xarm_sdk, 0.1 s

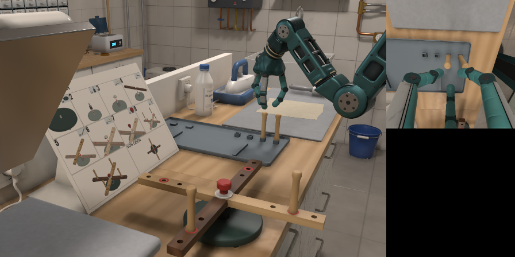R 493 54 142, -1 0 -100, -100 8 1, 34, tips 0 -25 152, 22 13 153, -22 13 153. Base. Camera -286 1013 481, 72 -61 -33, -64 -77 1
arm.set_servo_cartesian([492.7, 53.9, 141.7, 179.7, 0.1, -94.6])
arm.set_gripper_position(193)
arm.move_thumb(0.0, -25.0, 152.3)
arm.move_index(21.7, 12.5, 152.8)
arm.move_middle(-21.8, 12.6, 152.8)
base.move(0.0, 0.0, 0.0)

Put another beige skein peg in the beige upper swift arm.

arm.set_servo_cartesian([504.5, 43.5, 140.4, 180.0, -0.2, -96.5])
arm.move_thumb(0.0, -25.5, 152.8)
arm.move_index(20.9, 12.2, 152.5)
arm.move_middle(-21.0, 12.3, 152.5)
